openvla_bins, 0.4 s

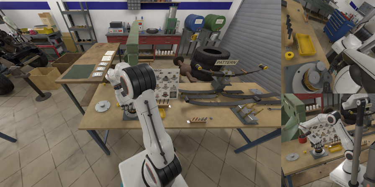R -94 122 792, -1 73 68, 65 52 -55, 15, tips 24 40 154, 25 90 156, 9 64 89, -14 61 79, -31 60 72. Base. Camera 720, 0 -73 -69

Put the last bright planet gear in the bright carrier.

128 130 130 128 128 128 1 128 128 128 128 128 128 128 128 128 128 128 128 128 128 128 128 128 128
